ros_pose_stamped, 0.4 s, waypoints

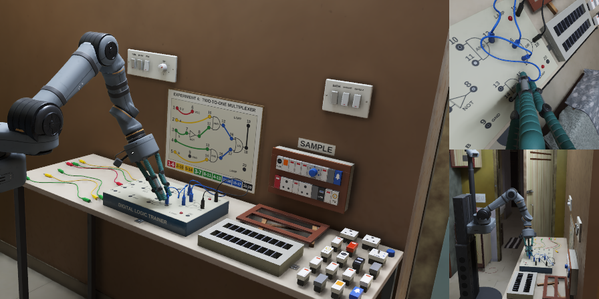R 512 -271 83, 10 -50 -86, 5 -86 50, 21. Base. Camera -688 -1132 682, 84 46 -28, 49 -87 7
pose: {position: {x: 0.5118, y: -0.2707, z: 0.0827}, orientation: {x: 0.964, y: 0.036, z: 0.041, w: 0.259}}
gripper: {position: 0.0206}
base: {forward: 0.0000, left: 0.0000, turn_left: 0.000}

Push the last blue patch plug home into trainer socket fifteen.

pose: {position: {x: 0.5126, y: -0.2812, z: 0.0983}, orientation: {x: 0.993, y: 0.093, z: 0.020, w: 0.067}}
base: {forward: 0.0000, left: -0.0001, turn_left: 0.000}
